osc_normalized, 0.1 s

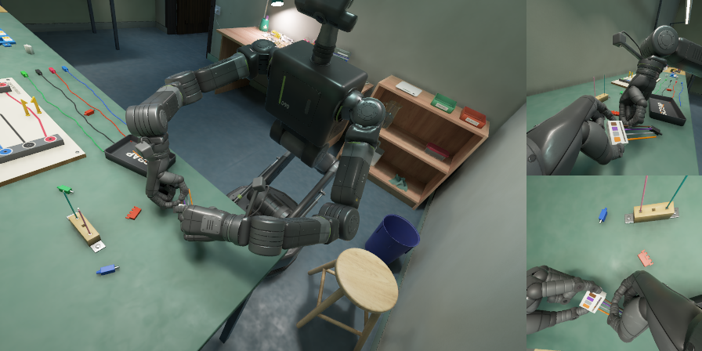R 584 41 49, -50 64 -59, 64 -19 -74, 0, tips 17 40 105, 19 51 107, 7 45 63, -10 42 57, -22 42 51. L 598 82 69, -20 -72 -67, -83 48 -27, 26, tips 10 -18 124, 14 -72 125, 7 -45 62, -10 -44 55, -22 -42 51. Base. Camera 859 400 597, -65 -37 -66, -66 71 24

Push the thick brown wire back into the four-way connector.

[0.000, 0.000, 0.000, 0.000, 0.000, 0.000, 1.00, 0.000, 0.000, 0.000, 0.000, 0.000, 0.000, 0.000, 0.000, 0.000, 0.000, 0.000, 0.000, 0.000, 0.000, 0.000, 0.000, 0.000, 0.000, 0.000, 0.000, 0.000, 0.77, 0.000, 0.000, 0.000, 0.000, 0.000, 0.000, 0.000, 0.000, 0.000, 0.000, 0.000, 0.000, 0.000, 0.000, 0.000, 0.000, 0.000, 0.000]
